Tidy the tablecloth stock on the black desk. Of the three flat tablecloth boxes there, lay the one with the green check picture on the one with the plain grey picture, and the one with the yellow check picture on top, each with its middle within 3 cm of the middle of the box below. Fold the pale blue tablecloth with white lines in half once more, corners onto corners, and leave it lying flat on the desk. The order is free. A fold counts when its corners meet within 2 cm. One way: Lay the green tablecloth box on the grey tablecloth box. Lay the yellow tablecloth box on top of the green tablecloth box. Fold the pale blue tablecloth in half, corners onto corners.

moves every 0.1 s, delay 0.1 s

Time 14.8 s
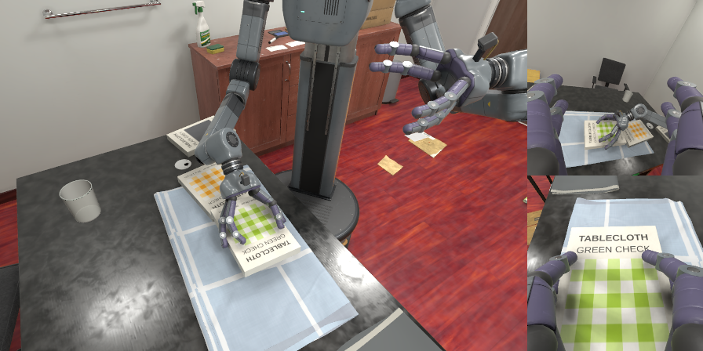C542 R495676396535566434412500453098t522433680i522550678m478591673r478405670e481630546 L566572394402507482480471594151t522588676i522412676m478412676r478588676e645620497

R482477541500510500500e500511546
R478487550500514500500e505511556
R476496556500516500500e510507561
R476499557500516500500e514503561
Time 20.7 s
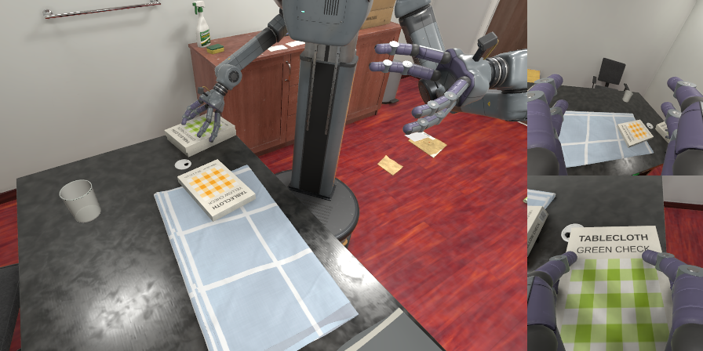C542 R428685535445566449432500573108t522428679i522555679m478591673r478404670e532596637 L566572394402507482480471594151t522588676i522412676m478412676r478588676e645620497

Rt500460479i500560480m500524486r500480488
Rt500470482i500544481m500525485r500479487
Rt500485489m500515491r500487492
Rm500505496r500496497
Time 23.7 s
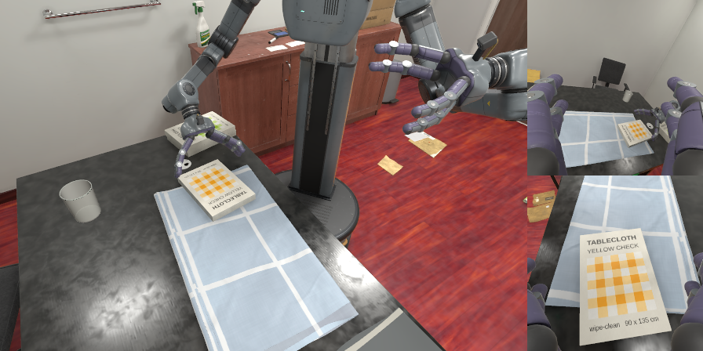C542 R458674456541569441418500443151t522385656i522615659m478615659r478385659e453620597 L566572394402507481480471594151t522588676i522412676m478412676r478588676e645620497

R504500490500494500500
hold
R499500499
R500500500
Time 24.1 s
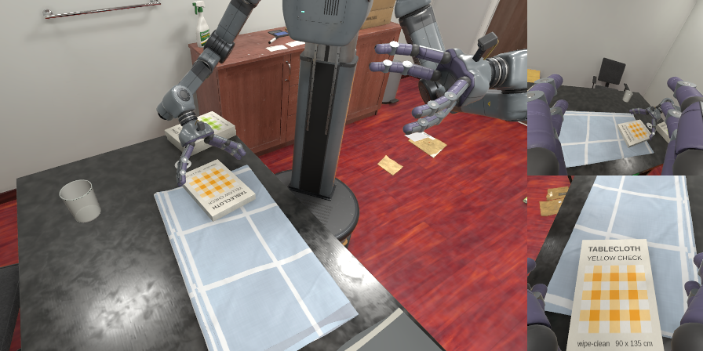C542 R460675452546569444423500437151t522385656i522615659m478615659r478385659e452620593 L566572394402507482480471594151t522588676i522412676m478412676r478588676e645620497

hold
R501503500t500506505i500494503m500494503r500506503
R501509499
R502515497i500494503m500494503r500506503
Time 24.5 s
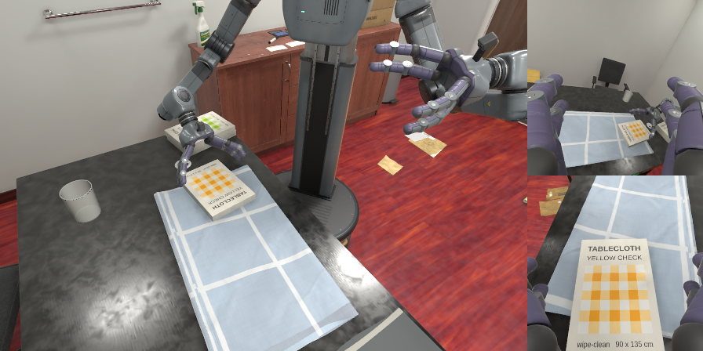C542 R460676452546569444423500437151t522390660i522611661m478611661r478389661e452621592 L566572394402507482480471594151t522588676i522412676m478412676r478588676e645620497

R503519496t500503503i500496502m500496502r500504502
R503522496500501500500t500501500i500497502r500503502
R503523496t500509504i500485507m500485507r500515507
R503521497t500503502i500495503m500495503r500505503e510507493
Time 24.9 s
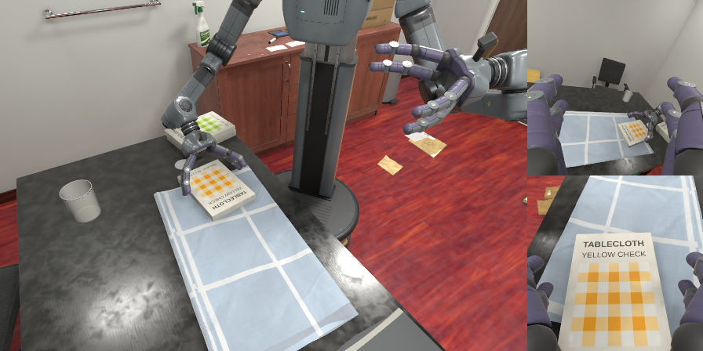C542 R462686450546569444422500437151t522394662i522604665m478604664r478396665e455623589 L566572394402507482480471594151t522588676i522412676m478412676r478588676e645620497

R502517498t500499501i500503499m500503499r500497499
R501511498t500496499i500508496r500492496
Ri500505497m500505497r500495497
R500500500
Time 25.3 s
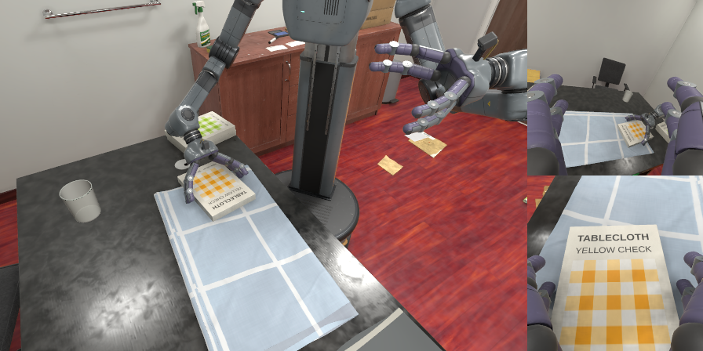C542 R462691449545569444422500437151t522393663i522607664m478607664r478393663e457625587 L566572394402507482480471594151t522588676i522412676m478412676r478588676e645620497

hold
hold
hold
Rt500511507i500492506m500491506r500508506
Rt500514510i500488509m500488509r500512509
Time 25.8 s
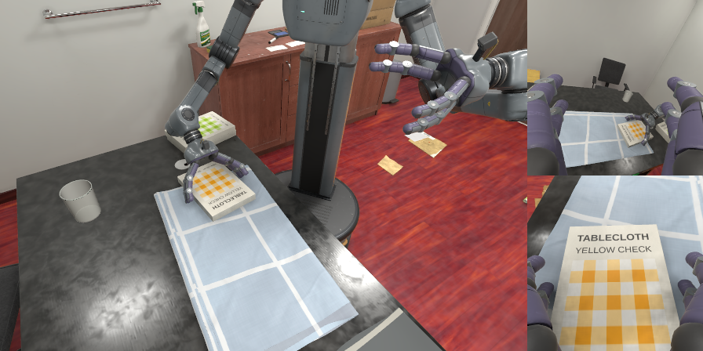C542 R462691449545569444422500437151t522395665i522606664m478605664r478394664e457625588 L566572394402507482480471594151t522588676i522412676m478412676r478588676e645620497

Rt500512509i500487509m500488509r500513509
Rt500509505i500486508m500488507r500514508
Rt500508504i500486505m500486505r500501500
Rt500507503i500487503m500499500
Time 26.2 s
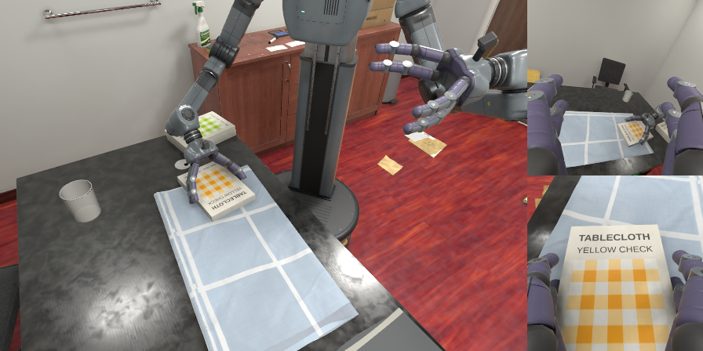C542 R462690450545569444422500438151t522410675i522589675m478594672r478403671e457624588 L566571394402507482480471594151t522588676i522412676m478412676r478588676e645620497

Rt500505501i500490501
Rt500505500i500488500
Rt500505500i500495500
Rt500504500i500495500
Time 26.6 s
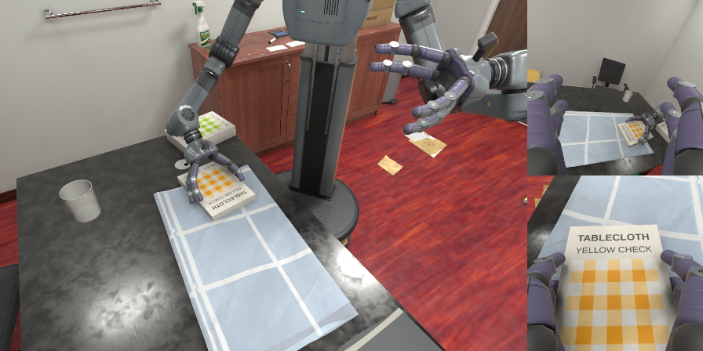C542 R462691449545569444422500438137t522418676i522574676m478595671r478401669e457624588 L566572394402507482480471594151t522588676i522412676m478412676r478588676e645620497

Rt500503500
Rt500507500
Rt500502501i500498501m500498501r500503502
Rt500500502i500491502m500491504r500510505
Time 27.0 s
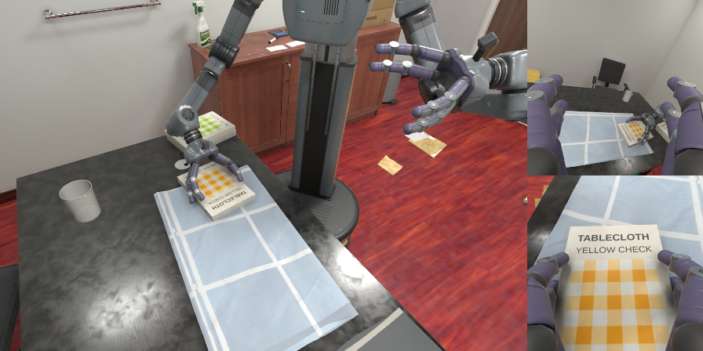C542 R462691449545569444422500438130t522424676i522573676m478595671r478401670e457624588 L566572394402507482480471594151t522588676i522412676m478412676r478588676e645620497

Rt500504503i500483502m500483506r500518507
Rt500510503i500478501m500477507r500523508
hold
Rr500521507
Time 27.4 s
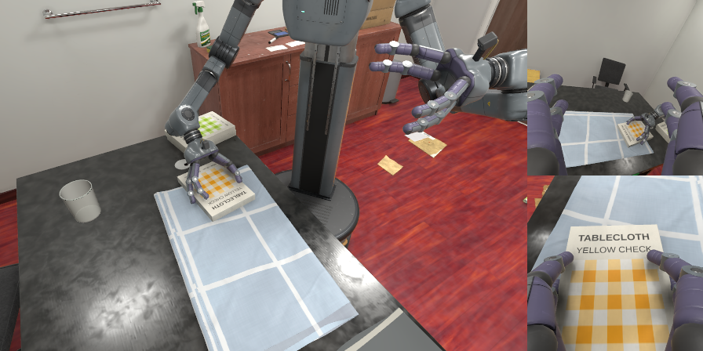C542 R462691449545569444422500437102t522431680i522552678m478591673r478405671e457624588 L566572394402507482480471594151t522588676i522412676m478412676r478588676e645620497

hold
hold
hold
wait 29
R500497500
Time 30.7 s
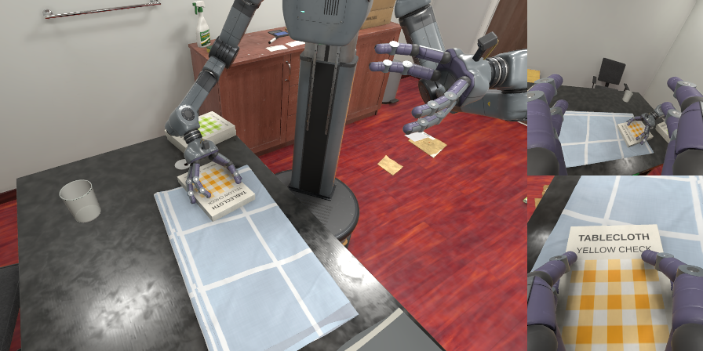C542 R462690450545569444422500438097t522433680i522549678m478591673r478405671e457624588 L566572394402507482480471594151t522588676i522412676m478412676r478588676e645620497

R499490501
R499480501
R499469503
R498461506e491491512
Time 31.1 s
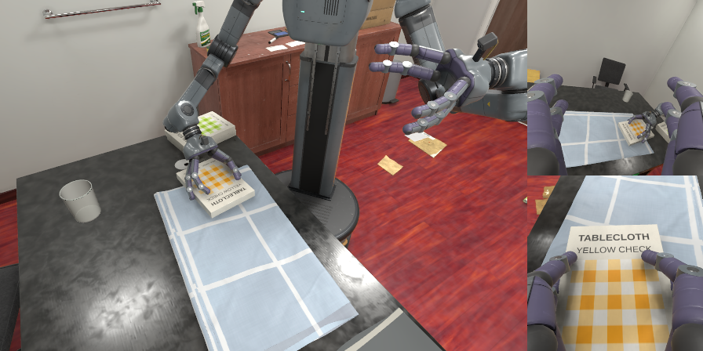C542 R462683450545569443422500438097t522433680i522549678m478591673r478405671e455622590 L566572394402507482480471594151t522588676i522412676m478412676r478588676e645620497

R496457511e490490515
R493461518500504500500
R491469526500511500500
R490478532499517500500e520492545
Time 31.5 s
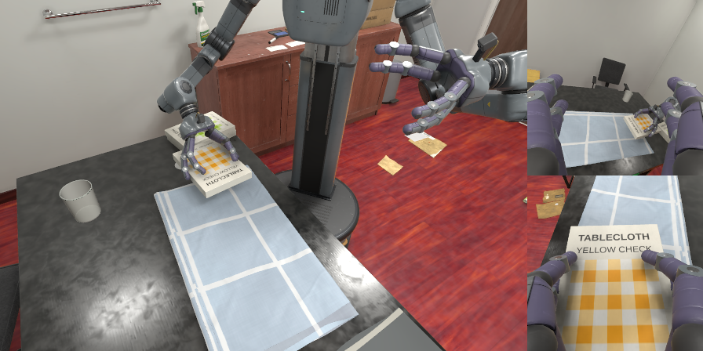C542 R459666457540569440417500444097t522433680i522549678m478591673r478406671e452617602 L566572394402507482480471594151t522588676i522412676m478412676r478588676e645620497

R489488537499521499500e541498547
R488496541500523499500e548495548
R486500545500525500500e549488548
R484502548500526500500e553484546
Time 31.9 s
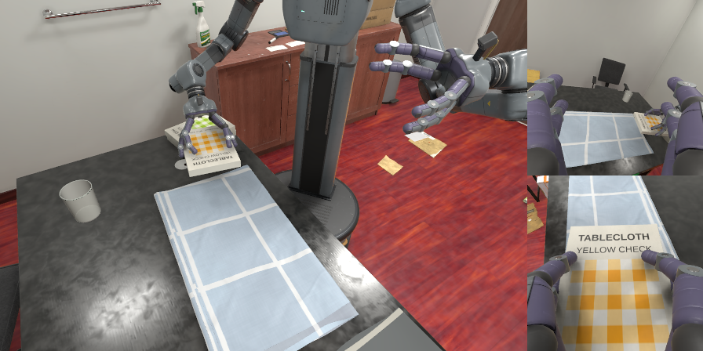C542 R452663475518569429403500476097t522433680i522549678m478591673r478406671e470614623 L566572394402507482480471594151t522588676i522412676m478412676r478588676e645620497

R483502550500527500500e559481541
R483502551501527500500e565480533
R484502551501527500500e569479524
R484502551500528500500e572479515
